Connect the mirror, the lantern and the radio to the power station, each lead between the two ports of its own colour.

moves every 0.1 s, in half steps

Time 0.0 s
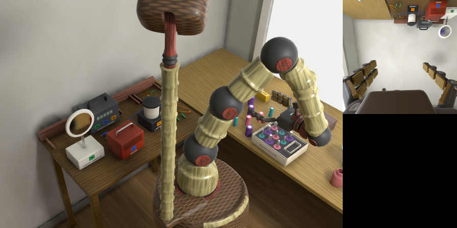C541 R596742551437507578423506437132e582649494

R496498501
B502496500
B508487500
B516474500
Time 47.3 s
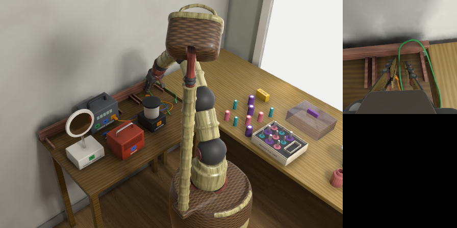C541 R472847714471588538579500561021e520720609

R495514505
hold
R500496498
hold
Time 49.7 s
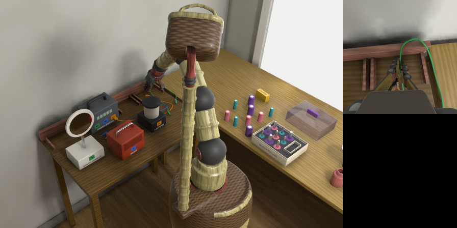C541 R472848715471588538579500561001e520722610

hold
R501494496
R503482493503502493500
R504470489507504484500
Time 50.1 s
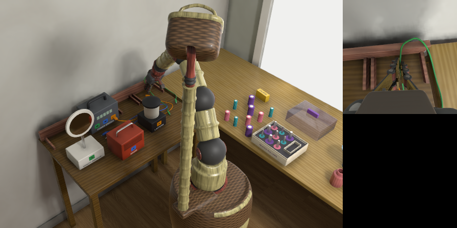C541 R472847714472588539579498561001e519721609

R503462485511506480500
R503460483511506480500
R507456482511506480500
R509450482511506480500
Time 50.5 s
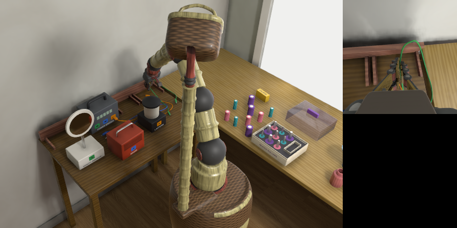C541 R473840712485588546580483557001e516715603

R512436477511506480500
R515422471511506482500
R518414466510504486500
R520414464
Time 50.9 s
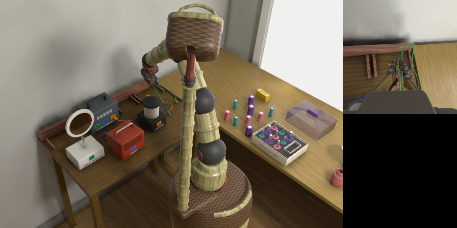C541 R475826706497585553579470553001e517707592

R522414466502502498500
R523416467500500502500
R523418467499498506500
R525416469497498509500
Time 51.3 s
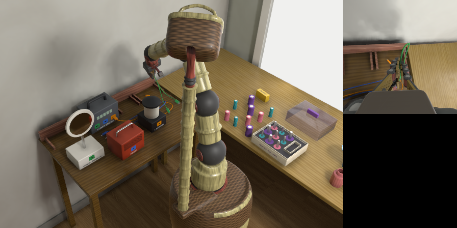C541 R479809699497584554580470552001e523698581

R525414471498498511500
R526412473498496511500
R524412475498496511500
R524412477498498511500
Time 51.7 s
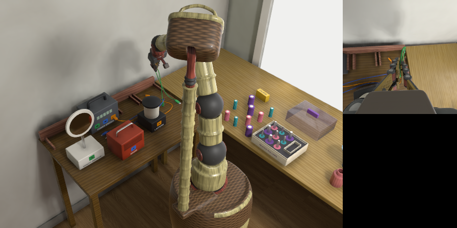C541 R484792694490584553580476554001e531691569

R525414479497498509500
R523410484499498506500
R524410488501498506500
R525410489501498506500
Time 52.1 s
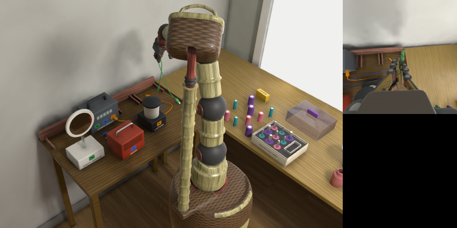C541 R489775691484584553581480555001e537687560

R525410491
R525410493500500502500
R524408496502500502500
R524410498502500502500
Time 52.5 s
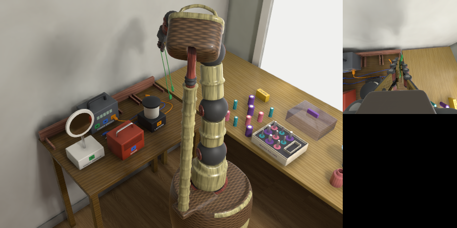C541 R494757689482583553581482556001e541684554

R522414498502500502500
R518426499
R512454498502500500500
hold
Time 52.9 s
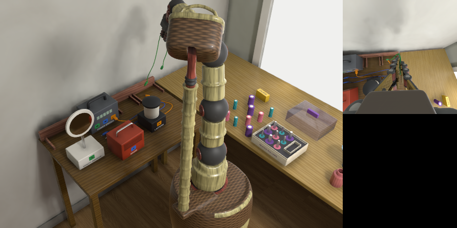C541 R498742689482582554581482556001e542684551

hold
hold
hold
hold
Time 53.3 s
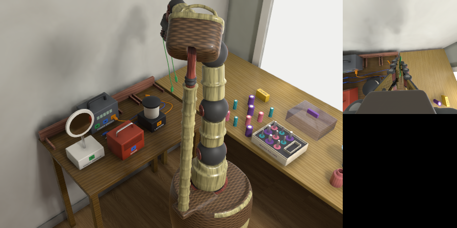C541 R498742689482582554581481556001e542684551

hold
hold
hold
hold
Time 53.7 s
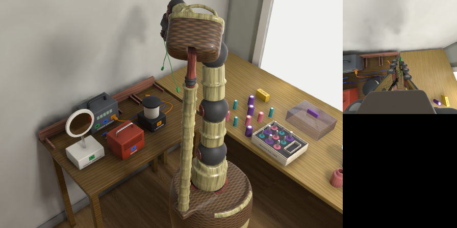C541 R498742689482582554581481556001e542684551

hold
hold
hold
hold
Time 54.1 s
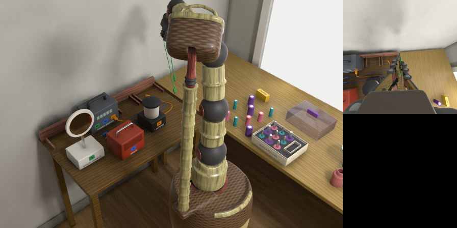C541 R498742689482582554581481556001e542684551

hold
hold
hold
hold
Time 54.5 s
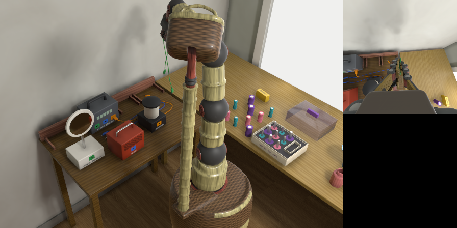C541 R498742689482582554581481556001e542684551

hold
hold
R502496498
hold
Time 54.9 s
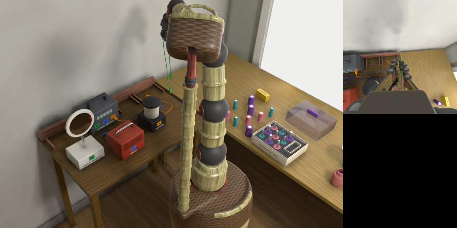C541 R498742689482582554581481556001e542684551

hold
hold
hold
hold
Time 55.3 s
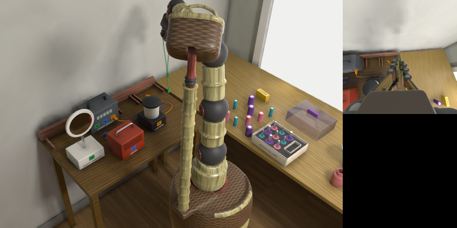C541 R498742689482582554581481556001e542684551

hold
hold
hold
hold
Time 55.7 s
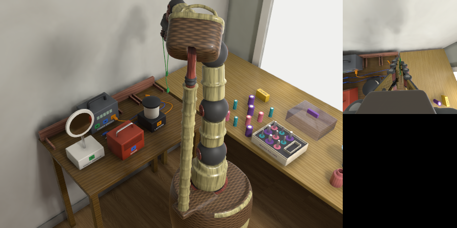C541 R498742689482582554581481556001e542684551

hold
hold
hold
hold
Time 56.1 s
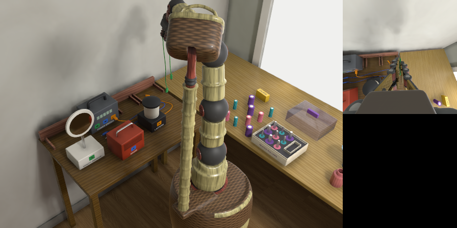C541 R498742689482582554581481556001e542684551

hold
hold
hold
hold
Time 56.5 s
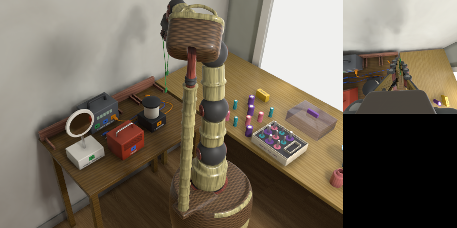C541 R498742689482582554581481556001e542684551

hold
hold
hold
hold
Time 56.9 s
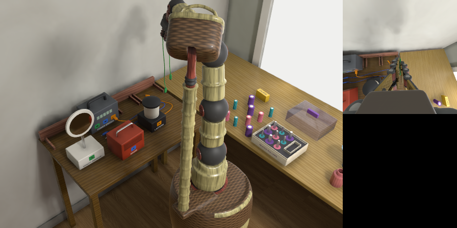C541 R498742689482582554581481556001e542684551

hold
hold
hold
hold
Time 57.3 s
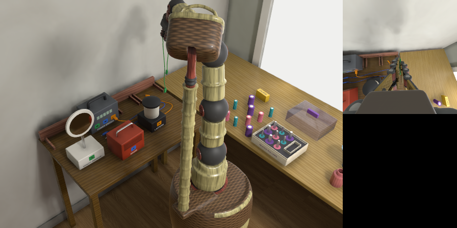C541 R498742689482582554581481556001e542684551

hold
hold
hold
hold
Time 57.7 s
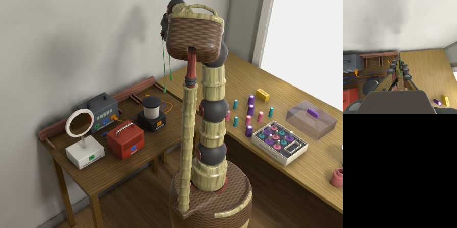C541 R498742689482582554581481556001e542684551

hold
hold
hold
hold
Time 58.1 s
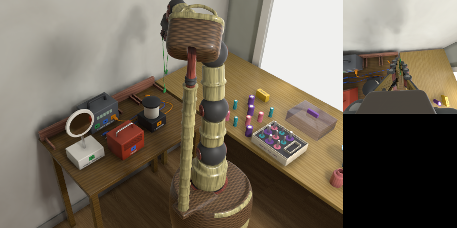C541 R498742689482582554581481556001e542684551

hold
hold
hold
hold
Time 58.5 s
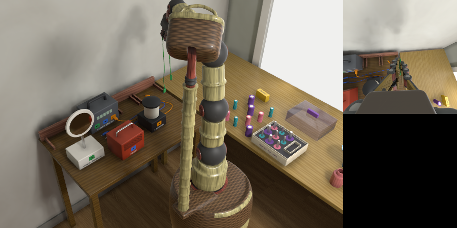C541 R498742689482582554581481556001e542684551

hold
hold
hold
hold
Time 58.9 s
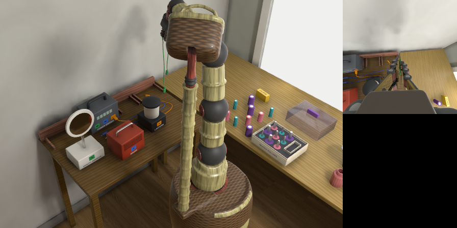C541 R498742689482582554581481556001e542684551

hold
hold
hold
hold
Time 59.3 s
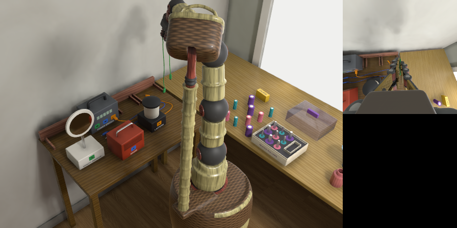C541 R498742689482582554581481556001e542684551

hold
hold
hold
R519500472502498498500
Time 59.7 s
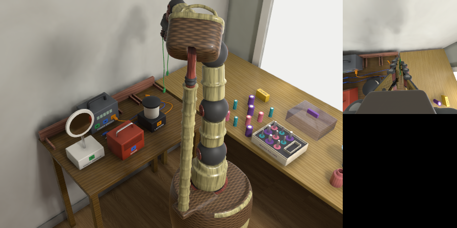C541 R498742689482582554581481556001e542684551

R537504445503498495500
R551504422503496495500
R554506415503494493500
R549512412501494494500
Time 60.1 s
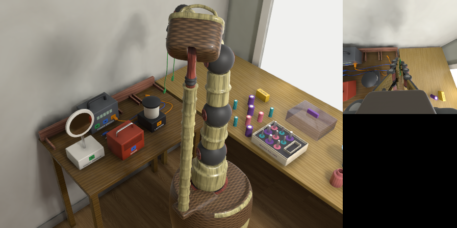C541 R506744676483581556579477557001e547682536

R543514413501494494500
R536510408499492494500
R529510403499492492500
R517512401497490494500
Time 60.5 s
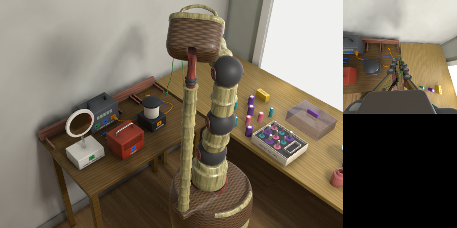C541 R514747657483581556575473561001e552683517

R505514402497490494500
R493520404495488497500
R481526406495486497500
R470536412494486499500
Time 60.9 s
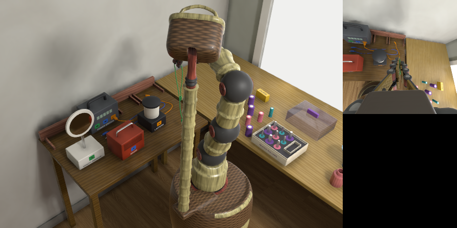C541 R512751637481582553568472567001e558687502

R461542420494486499500
R459554432494484501500
R463562450494486501500
R488564492496490499500
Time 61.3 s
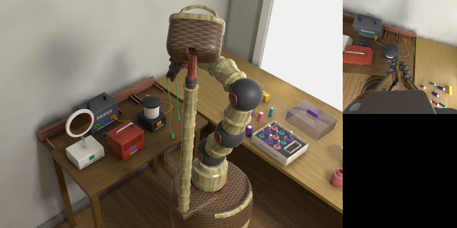C541 R504762623477584549561474574001e565689497

R517562536499496494500
R538556566503500491500
R546548575503504491500e456478559
R546548575503504493500e459478566
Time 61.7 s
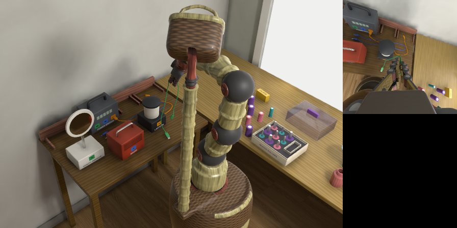C541 R509774634480585549559471575001e558686506

R543556569503504493500e462482572
R540566562503502493500
R535570559501502492500
R535574557501502492500
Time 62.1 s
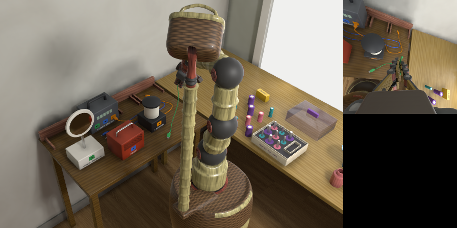C541 R517788647485586549559468574001e551683521

R533574559501502494500
R535572559499502494500
R537568560497502494500
R537568560497502494500
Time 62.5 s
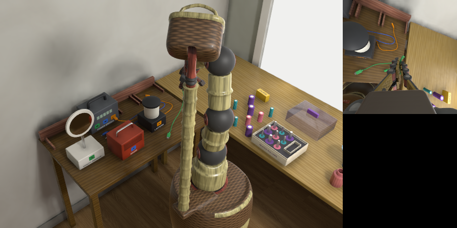C541 R524803659489587548558467574001e547684540

R537568560497502492500
R538568562497502492500
R538568562495502495500
R535570561493502495500
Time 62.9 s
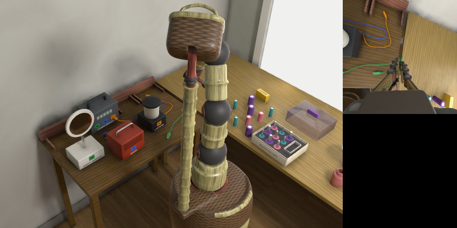C541 R531818671493589544557467575001e545688561

R535570559491502496500
R533572557491502494500
R533572557489500494500
R531572557487500496500
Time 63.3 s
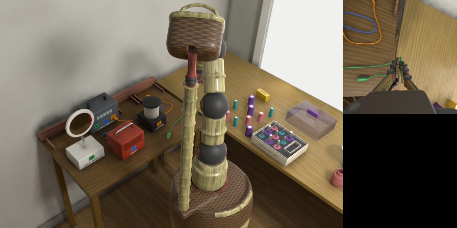C541 R538833683496593537557472577001e545697582

R531570557485502497500
R527564550487502496500
R524552540489500496525
R514530522494500499500
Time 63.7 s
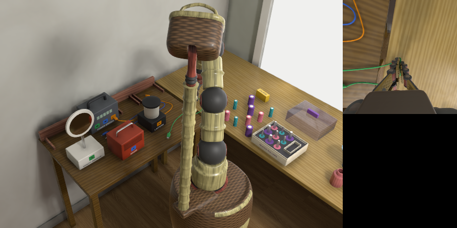C541 R544847694499596527557479580001e546708599

R505508507
hold
hold
hold
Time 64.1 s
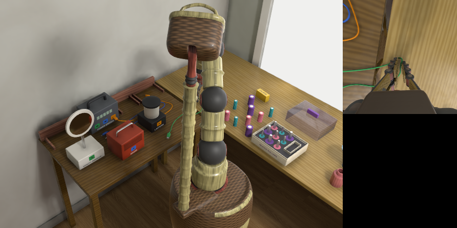C541 R544849695498597526557479580013e547709601

hold
hold
hold
hold
hold
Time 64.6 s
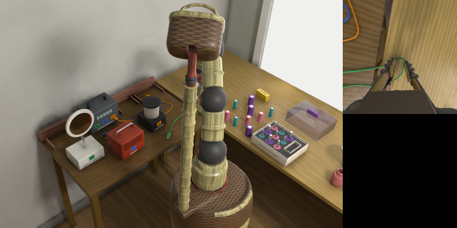C541 R544849695498597526557479580026e547709601

R500468490
R497440482500498500500
R471424477506486499500
R444432471510476498500
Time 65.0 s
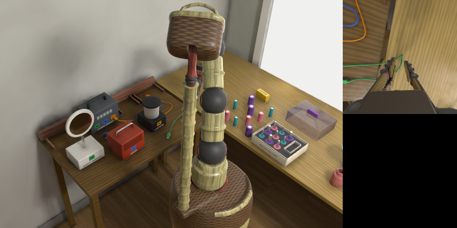C541 R543840693498596527554478581026e546704594

R421436469514472499500
R413438467516474501500
R408438466519478503500
R408438466519480505500
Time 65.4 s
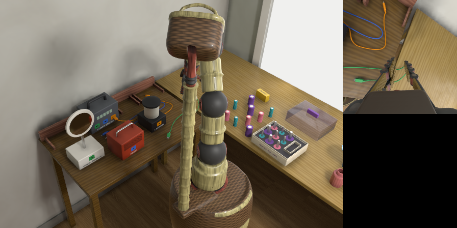C541 R525828687492592537539468587026e541696581

R408440466517480503500
R408440466517480503500
R405442466515478503500
R404444464514478501500
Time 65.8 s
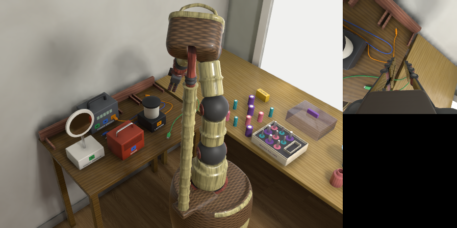C541 R506816680485587547527458587026e538691568

R404446464513478502500
R404448462510476500500
R404452462508474499500
R401458459508474497500
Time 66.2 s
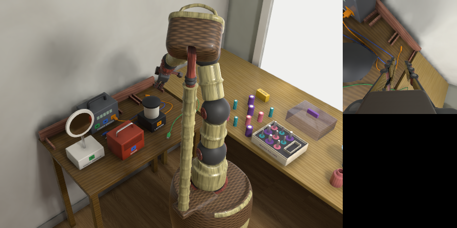C541 R486806673478583551512451586026e536688559

R402470451505472495500
R403482444503470493500
R407500437498468490500
R411514433494468487500
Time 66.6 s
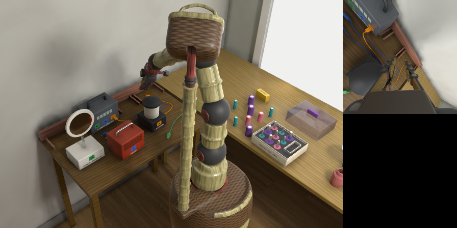C541 R466802662473584548492449585026e533688555

R417532432489470484500
R421542433487472482500
R425552434484474480500
R429556434484474480500
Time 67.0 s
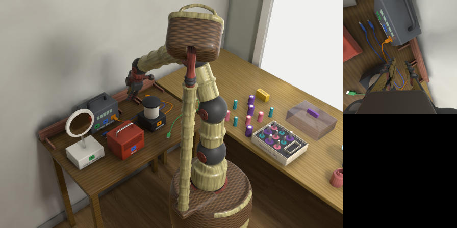C541 R449811649476590535469458585026e524690559

R431560435482476481500
R432562439482476479500
R434566441480476479500
R435568443478474480500
